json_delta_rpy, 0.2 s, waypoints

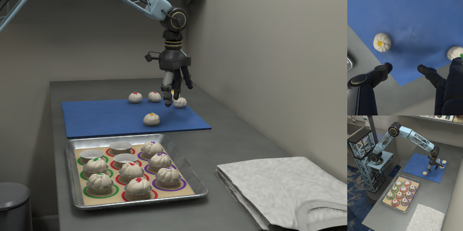R 796 111 100, 2 2 -100, 55 83 3, 63, tips 0 -44 176, 30 117 163, 0 42 178, -30 125 157. Base. Camera 367 -1397 523, 26 92 -30, 96 -27 3

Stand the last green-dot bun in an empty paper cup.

{"arm": {"position": {"x": 25.3, "y": 52.7, "z": -0.2}, "rotation": {"roll": 0.4, "pitch": -0.3, "yaw": -2.5}, "grip": 0.42, "thumb": {"thumb_x": 0.0, "thumb_y": -1.0, "thumb_z": 0.0}, "index": {"index_x": 0.0, "index_y": 4.2, "index_z": -4.0}, "middle": {"middle_x": 0.0, "middle_y": 0.2, "middle_z": -0.4}, "ring": {"ring_x": 0.0, "ring_y": 0.0, "ring_z": 0.1}}, "base": {"forward": -0.1, "left": 0.0, "turn_left": 0.0}}
